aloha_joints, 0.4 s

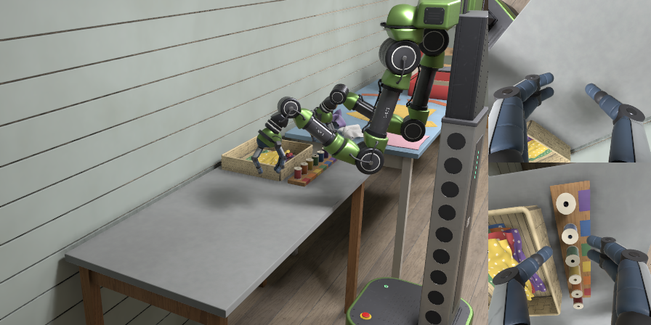R joints -16 1 118 -11 -79 -165, 503 -118 120, 2 0 -100, -100 0 -2, 49, tips 0 -34 145, 12 32 146, -12 33 147. L joints 31 7 123 -11 -90 -167, 447 465 183, 0 1 -100, 67 74 0, 45, tips 0 32 145, 12 -31 147, -12 -30 147. Torso joints 645. Base. Camera -466 2096 897, 50 -80 -35, -85 -53 -1
[0.539, 0.116, 2.143, -0.194, -1.577, -2.914, 0.36, 0.000, 0.032, 0.145, 0.012, -0.031, 0.147, -0.012, -0.030, 0.147, -0.287, 0.011, 2.059, -0.188, -1.375, -2.887, 0.39, 0.000, -0.034, 0.145, 0.012, 0.032, 0.146, -0.012, 0.033, 0.147, 0.645, 0.000, 0.000, 0.000]

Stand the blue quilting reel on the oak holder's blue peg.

[0.539, 0.116, 2.144, -0.194, -1.577, -2.914, 0.36, 0.000, 0.032, 0.145, 0.012, -0.031, 0.146, -0.012, -0.030, 0.147, -0.340, 0.038, 2.322, -0.252, -1.612, -2.888, 0.39, 0.000, -0.034, 0.145, 0.012, 0.033, 0.146, -0.012, 0.033, 0.147, 0.645, 0.000, 0.000, 0.000]
